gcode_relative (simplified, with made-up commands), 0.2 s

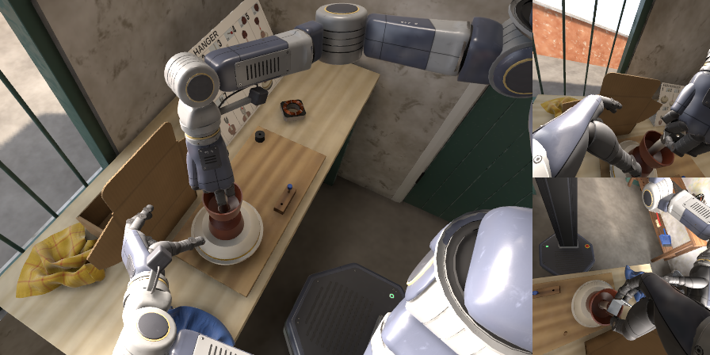R 477 96 307, 24 -24 -94, -67 66 -34, 30, tips 15 25 124, 24 69 125, 6 69 125, -10 40 59, -21 40 54. L 499 226 302, 1 -82 -57, -100 -1 0, 96, tips 15 12 123, 24 -105 124, 6 -106 126, -10 -40 66, -22 -39 60. Base. Camera 229 390 910, 24 -48 -84, -87 -48 3

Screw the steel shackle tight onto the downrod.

T1 G91 G1 X1.1 Y0.7 Z-0.3 A0.0 B-0.3 C-22.1 S14.9
T1 M100 (ring) 0.1 0.5 -1.3
T1 M100 (little) 0.1 -0.2 -1.2
T2 G91 G1 X0.0 Y-0.3 Z0.1
